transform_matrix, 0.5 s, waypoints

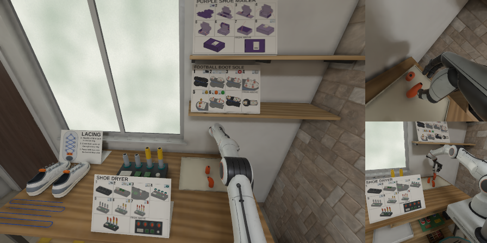R 871 -122 137, 4 1 -100, 30 -95 0, 53, tips 22 29 177, 34 104 178, 9 104 178, -14 57 94, -30 55 84. Base. Camera 34 163 853, 88 7 -46, 8 -100 0
matrix: 0.952 0.303 0.036 0.871 0.303 -0.953 0.012 -0.122 0.038 0.000 -0.999 0.137; gripper: 0.053; thumb: 0.022 0.029 0.177; index: 0.034 0.104 0.178; middle: 0.009 0.104 0.178; ring: -0.014 0.057 0.094; little: -0.030 0.055 0.084
base: 0.000 0.000 0.000

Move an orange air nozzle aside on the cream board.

matrix: 0.949 0.311 0.044 0.869 0.311 -0.950 0.012 -0.094 0.045 0.002 -0.999 0.046
